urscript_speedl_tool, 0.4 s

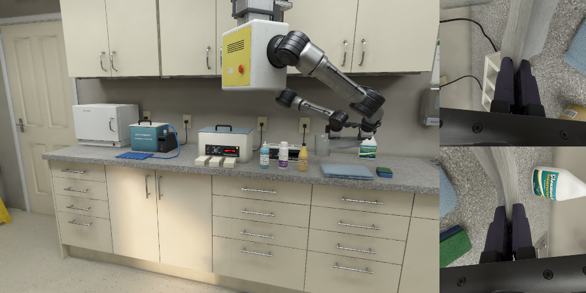R 807 262 1442, 17 67 72, 16 -74 65, 5. L 653 263 1477, 17 67 72, -15 74 -65, 4. Base. Camera 459, 0 21 98, 100 0 0

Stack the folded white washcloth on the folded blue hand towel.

speedl(in_tool([-0.002, -0.077, 0.070, 0.00, 0.00, 0.00]), a=5) # right
rq_move(253) # right
speedl(in_tool([-0.001, 0.077, 0.069, 0.00, 0.00, 0.00]), a=5) # left
rq_move(255) # left
set_base([0.000, 0.000, 0.000])
